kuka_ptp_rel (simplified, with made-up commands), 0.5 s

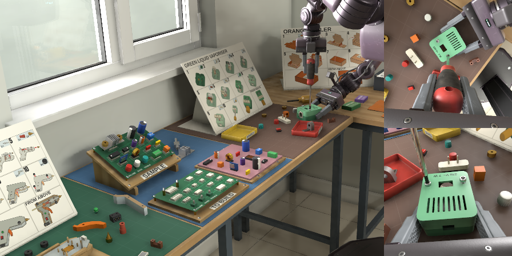R joints 61 46 -120 84 13 26 -125, 455 -68 758, 21 87 -45, 97 -23 0, 66. L joints 123 -4 -131 97 -44 28 -41, 441 -35 946, -1 0 -100, -78 -63 0, 31. Torso joints 743. Base. Camera -827 1508 1478, 75 -56 -36, -62 -78 -6

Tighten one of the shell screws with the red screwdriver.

R: PTP_REL {A1 0.13, A2 0.11, A3 -0.02, A4 0.19, A5 -0.07, A6 -0.05, A7 0.01}
R: GRIP(55.7)
L: PTP_REL {A1 0.53, A2 -0.29, A3 -0.31, A4 0.28, A5 0.85, A6 0.39, A7 -54.39}
L: GRIP(21.9)
SET_torso({t1 -0.9})
